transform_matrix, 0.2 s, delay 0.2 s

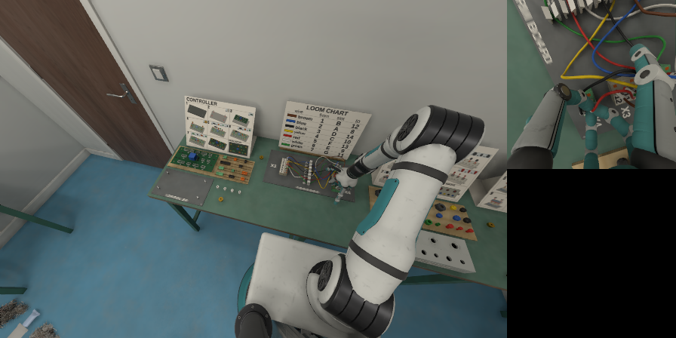R 579 -106 898, 12 11 -99, 31 -95 -7, 2, tips 0 -8 132, 89 -29 145, 6 7 132, -6 8 133, -100 -32 140. Base. Camera 12 204 1760, 53 14 -83, 25 -97 0
matrix: 0.942 0.312 0.124 0.579 0.300 -0.948 0.109 -0.106 0.152 -0.065 -0.986 0.898; gripper: 0.002; thumb: 0.000 -0.008 0.132; index: 0.089 -0.029 0.145; middle: 0.006 0.007 0.132; ring: -0.006 0.008 0.133; little: -0.100 -0.032 0.140
base: 0.000 0.000 0.000

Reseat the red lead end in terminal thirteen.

matrix: 0.942 0.313 0.126 0.579 0.300 -0.948 0.110 -0.107 0.153 -0.066 -0.986 0.903; gripper: 0.000; thumb: 0.000 0.006 0.119; index: 0.090 -0.030 0.145; middle: -0.003 -0.004 0.121; ring: 0.003 -0.004 0.120; little: -0.100 -0.033 0.140
